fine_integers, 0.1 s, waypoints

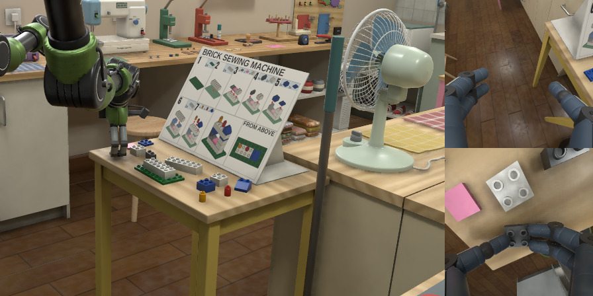R 439 174 784, -2 -3 -100, -38 -92 3, 21, tips 0 -19 128, 12 19 130, -12 19 130. L 538 421 905, 74 -14 -66, -29 -95 -13, 83, tips 0 51 145, 12 -49 147, -12 -49 147. Base. Camera -342 -1149 1323, 62 72 -32, 77 -64 6
43905,17394,78390,30503,-6045,-163,2140,0,-1915,12813,1152,1939,13002,-1151,1931,13015,53786,42132,90477,28120,-5072,12981,8348,0,5127,14522,1152,-4931,14701,-1151,-4931,14701,0,0,0

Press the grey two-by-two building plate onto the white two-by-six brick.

43963,16295,80255,31959,-6566,221,670,0,-1384,12602,1152,1465,12852,-1152,1536,12915,53730,42126,90516,28130,-5082,12983,8369,0,5131,14610,1151,-4970,14699,-1151,-4970,14699,84,6,-2
